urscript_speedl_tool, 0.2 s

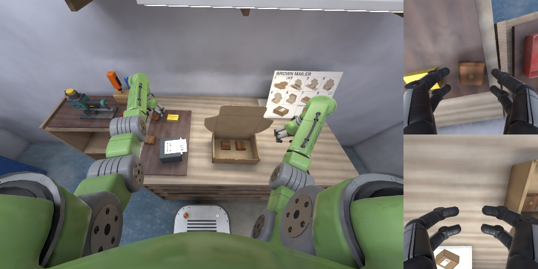R 447 605 366, 0 100 4, -100 0 0, 37, tips 18 -26 130, 18 26 130, -18 26 131, -18 -26 131. L -291 671 593, 3 100 9, -96 0 29, 77, tips 19 46 147, 18 -47 147, -18 -48 147, -18 48 147. Base. Head 0 57. Camera 728, 2 84 54, 100 -2 0

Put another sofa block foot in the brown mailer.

speedl(in_tool([0.000, 0.000, 0.000, 0.00, 0.00, 0.00]), a=5) # right
rq_move(181) # right
set_thumb([0.000, 0.000, 0.000]) # right
set_index([0.000, 0.000, 0.000]) # right
set_middle([0.000, 0.000, 0.000]) # right
set_ring([0.000, 0.000, 0.000]) # right
speedl(in_tool([0.009, 0.001, 0.068, 0.00, 0.00, 0.00]), a=5) # left
rq_move(109) # left
set_thumb([0.000, 0.000, 0.000]) # left
set_index([0.000, 0.022, 0.000]) # left
set_middle([0.000, 0.021, 0.000]) # left
set_ring([0.000, -0.021, 0.000]) # left
set_base([0.000, 0.000, 0.00])
set_head([0.00, 0.00])
